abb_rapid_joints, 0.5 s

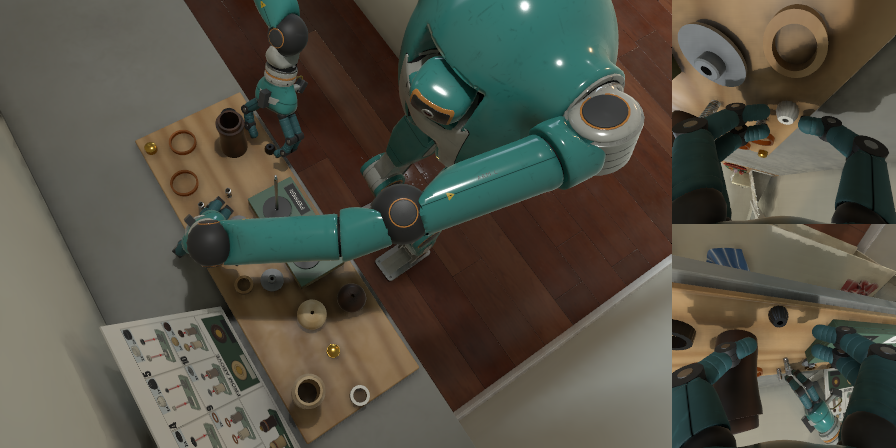R joints 104 71 -114 134 43 -41 0, 413 -144 50, 39 30 -87, -33 93 17, 57, tips 0 -38 136, 12 37 138, -12 37 137. L joints 90 11 -62 25 -80 69 41, 613 -65 22, -3 -49 -87, 95 26 -17, 28, tips 0 23 129, 12 -22 131, -12 -22 130. Torso joints 465. Base. Camera 647 326 1010, -25 -24 -94, -84 54 9
T_ROB_R: MoveAbsJ [104.4,70.9,-113.7,134.0,43.4,-40.9,0.5], vmax, fine, tool0;
T_ROB_R: g_MoveTo 57.5;
T_ROB_R: Set_thumb [0.0,-37.7,136.4];
T_ROB_R: Set_index [11.5,36.7,137.5];
T_ROB_R: Set_middle [-11.5,37.1,137.4];
T_ROB_L: MoveAbsJ [89.5,10.9,-61.7,24.8,-79.7,69.4,41.0], vmax, fine, tool0;
T_ROB_L: g_MoveTo 27.8;
T_ROB_L: Set_thumb [0.0,23.0,129.4];
T_ROB_L: Set_index [11.5,-21.6,130.9];
T_ROB_L: Set_middle [-11.5,-22.0,130.5];
Set_torso [465.5];
Set_base [0.0,0.0,0.0];

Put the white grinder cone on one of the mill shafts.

T_ROB_R: g_MoveTo 57.0;
T_ROB_R: Set_thumb [0.0,-37.6,136.5];
T_ROB_R: Set_index [11.5,36.6,137.6];
T_ROB_R: Set_middle [-11.5,37.0,137.5];
T_ROB_L: MoveAbsJ [89.4,9.8,-61.7,22.6,-79.6,69.1,39.6], vmax, fine, tool0;
T_ROB_L: g_MoveTo 26.0;
T_ROB_L: Set_thumb [0.0,21.3,129.6];
T_ROB_L: Set_index [11.5,-19.1,130.9];
T_ROB_L: Set_middle [-11.5,-20.0,130.5];
